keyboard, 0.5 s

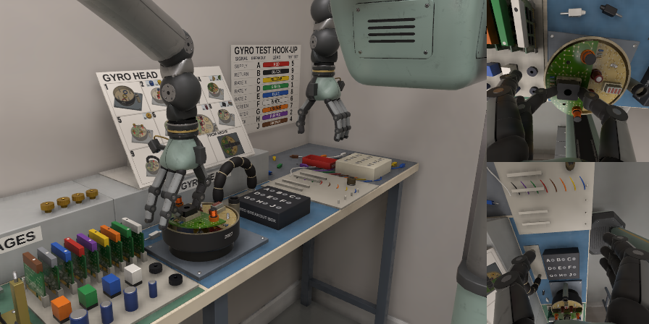R 211 224 1078, 1 100 0, 75 -1 -66, 106, tips 0 -63 146, 23 61 147, 0 60 147, -23 61 147. L -114 314 758, 1 100 0, 65 -1 76, 28, tips 0 24 145, 23 -77 145, 0 -22 145, -23 -80 145. Base. Camera 427, 0 28 96, 100 0 0

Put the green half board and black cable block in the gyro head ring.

R> x31 thumb 0 9 -1 index 0 -17 0 middle 0 -17 0 ring 0 -17 0 L> f5 w1 x15
